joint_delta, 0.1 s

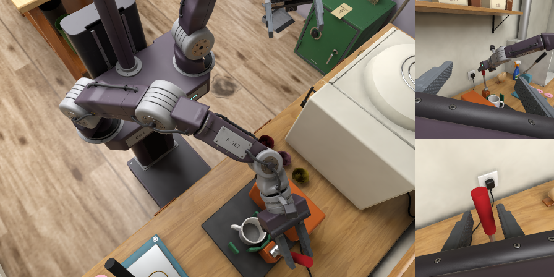R joints -26 55 60 -63 36 -100, 711 -17 297, 79 -20 -58, -20 -98 5, 43. L joints 80 14 113 66 113 34, 310 331 509, 74 -67 -7, -67 -71 -23, 110. Torso joints 796. Camera 584 -206 1029, -32 28 -90, 65 76 1

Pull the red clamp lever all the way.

R508533457508497487500 L500501500500501500500
